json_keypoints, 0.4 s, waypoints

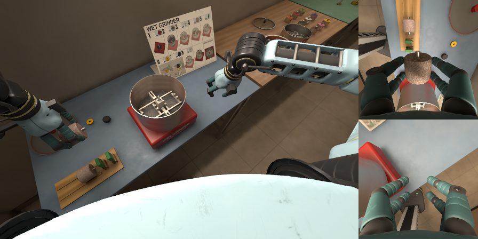R 449 -236 205, 30 0 -95, -16 -99 -5, 34, tips 18 -25 131, 19 25 131, -19 25 131, -19 -25 131. L 334 275 258, 4 2 -100, 90 44 4, 49, tips 19 32 130, 19 -34 131, -19 -33 131, -19 32 131. Base. Camera 118 -11 627, 48 -9 -88, -19 -98 0
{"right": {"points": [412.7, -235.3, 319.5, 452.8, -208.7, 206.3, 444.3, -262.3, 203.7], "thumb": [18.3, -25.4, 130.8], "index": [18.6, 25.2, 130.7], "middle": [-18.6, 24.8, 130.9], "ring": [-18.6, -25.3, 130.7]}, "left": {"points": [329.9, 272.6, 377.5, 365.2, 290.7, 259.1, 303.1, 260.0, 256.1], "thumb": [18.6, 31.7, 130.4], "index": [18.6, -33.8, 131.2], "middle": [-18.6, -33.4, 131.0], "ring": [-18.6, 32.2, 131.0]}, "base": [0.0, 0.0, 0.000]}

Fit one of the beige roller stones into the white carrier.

{"right": {"points": [412.7, -235.8, 319.4, 452.8, -208.9, 206.3, 444.2, -262.7, 203.6], "thumb": [18.3, -25.5, 130.8], "index": [18.6, 24.9, 130.6], "middle": [-18.6, 24.9, 130.9], "ring": [-18.6, -25.1, 130.4]}, "left": {"points": [363.2, 179.9, 415.8, 397.6, 191.1, 298.1, 348.7, 166.7, 294.2], "thumb": [18.6, 14.6, 126.2], "index": [18.6, -6.2, 123.5], "middle": [-18.6, -6.8, 123.5], "ring": [-18.6, 6.0, 123.4]}, "base": [0.0, -0.1, 0.000]}
